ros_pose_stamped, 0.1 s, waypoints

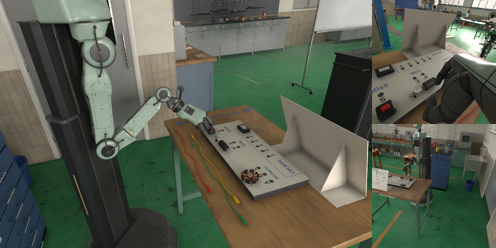R 391 274 137, 19 44 -88, 96 -25 8, 20, tips 22 28 129, 23 81 130, 8 53 90, -14 48 80. Base. Camera 759 -650 700, -40 78 -48, 90 43 -5
pose: {position: {x: 0.3914, y: 0.2741, z: 0.1368}, orientation: {x: -0.761, y: -0.600, z: -0.216, w: 0.119}}
gripper: {position: 0.0199}
thumb: {thumb_x: 0.0219, thumb_y: 0.0278, thumb_z: 0.1289}
index: {index_x: 0.0229, index_y: 0.0809, index_z: 0.1304}
middle: {middle_x: 0.0077, middle_y: 0.0526, middle_z: 0.0895}
ring: {ring_x: -0.0135, ring_y: 0.0483, ring_z: 0.0796}
base: {forward: 0.0000, left: 0.0000, turn_left: 0.000}

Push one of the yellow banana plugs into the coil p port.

pose: {position: {x: 0.2900, y: 0.3230, z: 0.0682}, orientation: {x: -0.649, y: -0.730, z: -0.150, w: 0.155}}
gripper: {position: 0.0154}
thumb: {thumb_x: 0.0221, thumb_y: 0.0320, thumb_z: 0.1289}
index: {index_x: 0.0229, index_y: 0.0799, index_z: 0.1304}
ring: {ring_x: -0.0135, ring_y: 0.0483, ring_z: 0.0805}
